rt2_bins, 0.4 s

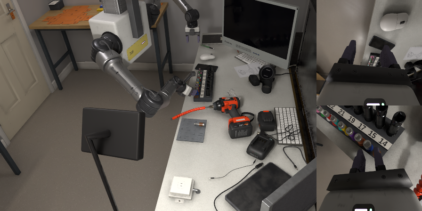R 375 77 60, 33 67 -67, 90 -44 0, 25. L 199 489 170, 0 0 -100, 95 32 0, 64. Base. Camera 993 -1182 1091, -45 64 -62, 86 49 -12

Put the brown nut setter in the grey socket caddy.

0 136 108 143 112 145 118 187 128 128 128 128 128 128 82 128 128 128
